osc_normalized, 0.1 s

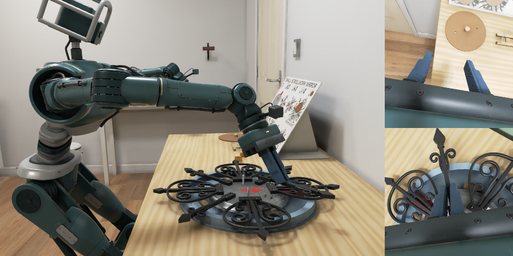R 636 -476 881, 39 -39 -83, -70 -71 0, 7. L 473 324 946, 64 -6 -77, -9 -100 0, 59. Base. Camera 444 -1173 1148, -1 98 -20, 100 0 -3

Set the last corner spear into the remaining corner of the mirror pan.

[0.006, -0.006, -0.006, -0.004, 0.008, -0.010, 1.00, 0.000, 0.000, 0.000, 0.000, 0.000, 0.000, -0.07, 0.000, 0.000, 0.000]
